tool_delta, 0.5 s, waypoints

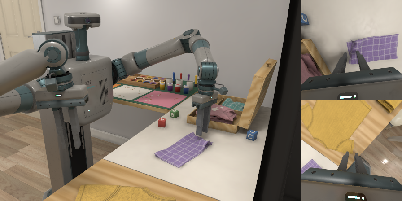R -231 367 670, 7 100 -4, -100 7 2, 24. L 214 501 1017, -5 100 -6, -66 -7 -74, 38. Base. Camera 549, 0 33 94, 100 1 0

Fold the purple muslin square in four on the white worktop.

R500500500 L504498531500501500500
